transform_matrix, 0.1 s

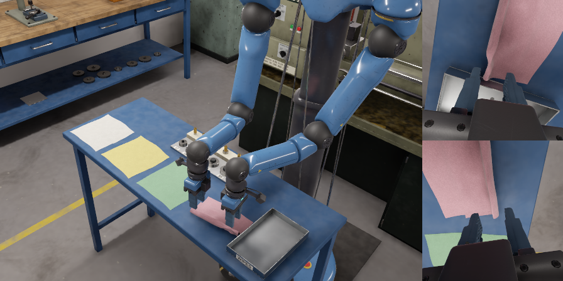R 523 -241 68, 0 0 -100, 99 -12 0, 36. L 544 -91 70, -1 0 -100, -99 12 1, 36. Base. Camera 1489 252 1141, -73 -34 -59, -44 90 3
right matrix: 0.125 0.992 0.001 0.523 0.992 -0.125 -0.002 -0.241 -0.002 0.001 -1.000 0.068; gripper: 0.036
left matrix: -0.119 -0.993 -0.005 0.544 -0.993 0.119 0.004 -0.091 -0.003 0.006 -1.000 0.070; gripper: 0.036
base: 0.000 0.000 0.000

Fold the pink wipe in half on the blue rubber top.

right matrix: 0.125 0.992 0.001 0.524 0.992 -0.125 -0.002 -0.240 -0.002 0.001 -1.000 0.070
left matrix: -0.118 -0.993 -0.010 0.544 -0.993 0.118 0.001 -0.091 0.000 0.010 -1.000 0.073
